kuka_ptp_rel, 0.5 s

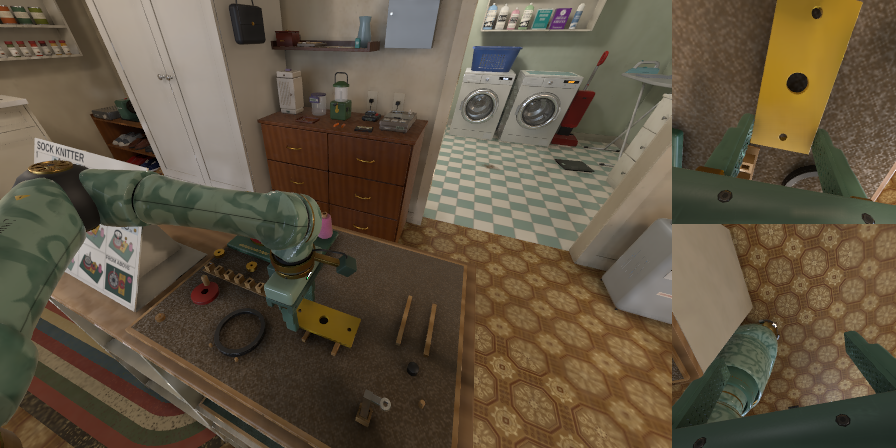R joints 145 76 -108 119 158 -132 93, 402 -363 232, -1 0 -100, 0 -100 0, 110. L joints 103 53 -98 126 117 -101 16, 427 210 54, 0 0 -100, -100 -4 0, 55. Torso joints 223. Base. Camera 197 35 470, 73 33 -60, 41 -91 0

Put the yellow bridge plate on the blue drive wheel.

R: PTP_REL {A1 -0.03, A2 0.03, A3 0.00, A4 -0.03, A5 -0.03, A6 0.00, A7 -0.06}
L: PTP_REL {A1 12.26, A2 2.66, A3 -1.70, A4 -12.30, A5 13.92, A6 -6.34, A7 19.84}
L: GRIP(45.2)
